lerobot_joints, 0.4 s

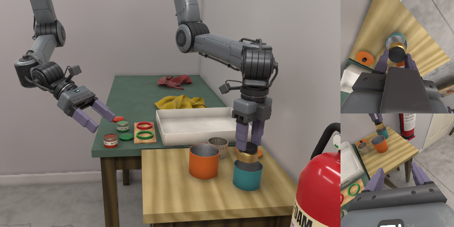R joints -19 -5 -1 98 -55 -32 165, 357 7 156, 39 74 -54, 88 -47 0, 74. L joints 12 6 27 77 -47 -90 49, 460 399 125, 0 0 -100, 48 -88 0, 47. Torso joints 786. Base. Camera 1159 114 464, -94 10 -34, 10 99 1
{"right_j1.pos": -19.3, "right_j2.pos": -5.4, "right_j3.pos": -0.7, "right_j4.pos": 97.9, "right_j5.pos": -54.6, "right_j6.pos": -31.6, "right_j7.pos": 165.3, "right_grip.pos": 78, "left_j1.pos": 11.6, "left_j2.pos": 6.0, "left_j3.pos": 26.8, "left_j4.pos": 76.8, "left_j5.pos": -47.4, "left_j6.pos": -89.9, "left_j7.pos": 48.7, "left_grip.pos": 50, "t1.pos": 785.9, "forward.pos": 0.0, "left.pos": 0.0, "turn_left.pos": 0.0}

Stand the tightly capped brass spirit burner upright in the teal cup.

{"right_j1.pos": -19.3, "right_j2.pos": -5.4, "right_j3.pos": -0.7, "right_j4.pos": 97.8, "right_j5.pos": -54.6, "right_j6.pos": -31.6, "right_j7.pos": 165.3, "right_grip.pos": 78, "left_j1.pos": 11.8, "left_j2.pos": 7.0, "left_j3.pos": 26.2, "left_j4.pos": 75.4, "left_j5.pos": -46.2, "left_j6.pos": -88.6, "left_j7.pos": 49.3, "left_grip.pos": 40, "t1.pos": 785.9, "forward.pos": 0.0, "left.pos": -0.1, "turn_left.pos": 0.0}
